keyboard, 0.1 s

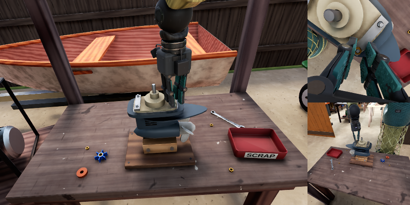R 41 288 445, 0 100 0, 91 0 40, 19. Base. Camera 553, -4 56 83, 100 7 0

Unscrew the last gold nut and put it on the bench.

> e12
